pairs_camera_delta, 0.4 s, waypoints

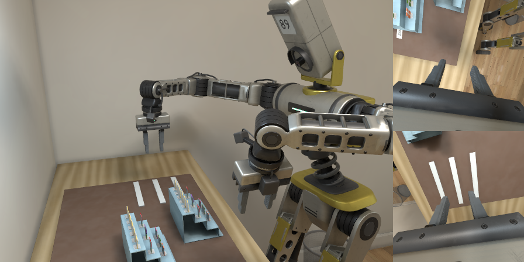R -150 60 1237, 2 96 29, -96 10 -28, 40. L 130 163 777, -5 80 60, 96 -12 24, 52. Base. Camera 605, -2 -96 -29

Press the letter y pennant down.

done
